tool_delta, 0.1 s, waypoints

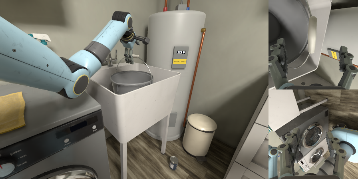R 430 283 194, -65 63 42, 34 74 -58, 56. L 1 93 720, 22 64 73, 38 -75 54, 104. Head 37 24. Camera 1000, 0 41 91, 100 0 0

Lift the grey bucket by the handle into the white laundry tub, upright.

R499501500500500500500 L498514423501500500500 E499501
